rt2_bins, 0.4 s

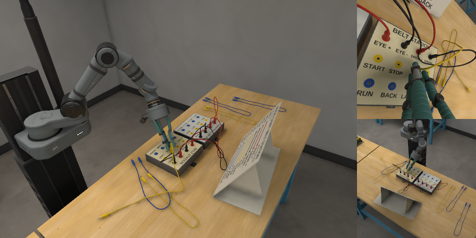R 537 328 76, 55 -23 -80, 73 -33 60, 24. Base. Camera 1137 -337 832, -52 64 -56, 80 60 -5

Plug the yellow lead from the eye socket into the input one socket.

0 118 130 158 126 131 132 207 128 128 128
